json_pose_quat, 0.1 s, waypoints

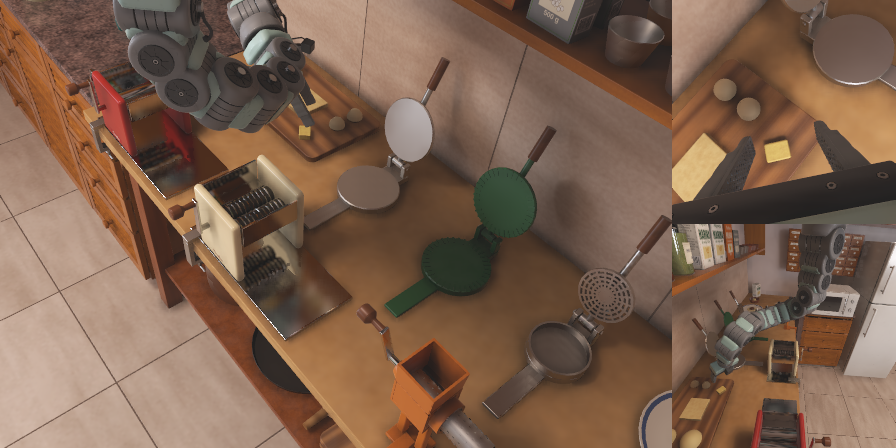R 505 134 113, 33 -28 -90, -63 -78 1, 75. Base. Camera -256 -839 1065, 45 50 -74, 78 -63 5
{"arm": {"position": [0.505, 0.134, 0.113], "rotation": [0.077, 0.919, -0.325, 0.208], "gripper": 0.075}, "base": [0.000, 0.000, 0.000]}

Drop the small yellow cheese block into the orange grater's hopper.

{"arm": {"position": [0.498, 0.165, 0.115], "rotation": [0.079, 0.917, -0.323, 0.219], "gripper": 0.072}}
